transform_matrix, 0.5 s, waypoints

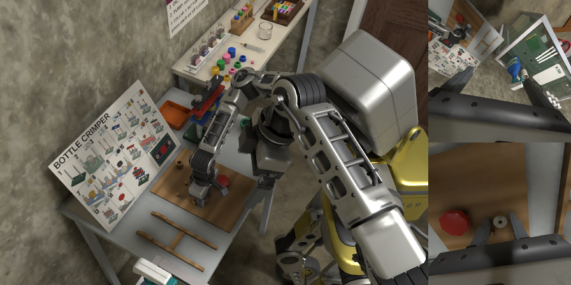R 403 -161 802, 0 0 -100, 51 86 0, 42. L 316 119 1349, 29 -1 -96, 0 100 -1, 110. Base. Camera 386 533 1953, -1 -63 -78, -100 3 0
right matrix: -0.857 0.515 -0.004 0.403 0.515 0.857 -0.003 -0.161 0.002 -0.004 -1.000 0.802; gripper: 0.042
left matrix: -0.956 -0.004 0.293 0.316 -0.006 1.000 -0.005 0.119 -0.293 -0.007 -0.956 1.349; gripper: 0.110
base: 0.000 0.000 0.000

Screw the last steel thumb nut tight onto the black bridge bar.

right matrix: -0.864 0.503 -0.004 0.403 0.503 0.864 0.006 -0.163 0.007 0.003 -1.000 0.809; gripper: 0.016
left matrix: -0.959 -0.004 0.285 0.316 -0.005 1.000 -0.001 0.120 -0.285 -0.003 -0.959 1.349
base: 0.000 0.000 -0.001
